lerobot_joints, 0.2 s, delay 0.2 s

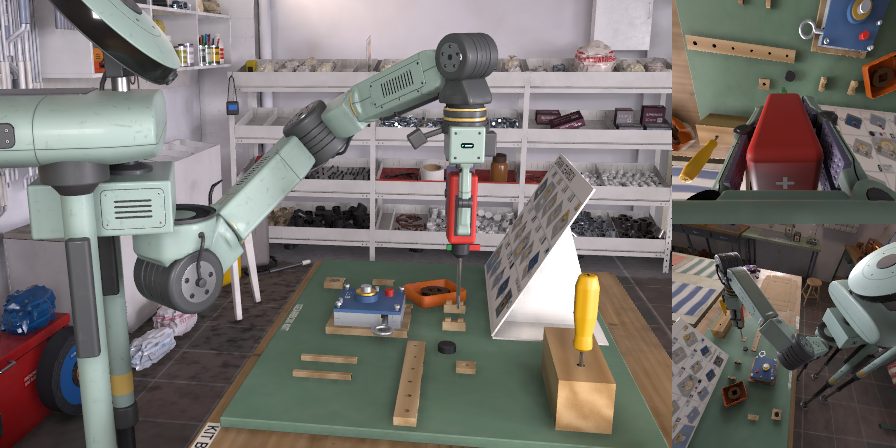R joints -37 124 69 87 57 110 131, 663 -128 243, 1 2 -100, 23 97 2, 42. Torso joints 602. Base. Camera 269 -1188 502, 18 96 -23, 98 -18 -1
{"j1.pos": -36.7, "j2.pos": 123.5, "j3.pos": 68.8, "j4.pos": 86.6, "j5.pos": 56.6, "j6.pos": 110.1, "j7.pos": 131.2, "grip.pos": 35, "t1.pos": 602.1, "forward.pos": 0.0, "left.pos": 0.0, "turn_left.pos": 0.0}

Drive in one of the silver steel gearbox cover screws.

{"j1.pos": -54.0, "j2.pos": 120.2, "j3.pos": 58.9, "j4.pos": 98.8, "j5.pos": 52.7, "j6.pos": 111.6, "j7.pos": 128.3, "grip.pos": 27, "t1.pos": 602.2, "forward.pos": -0.1, "left.pos": 0.1, "turn_left.pos": 0.0}
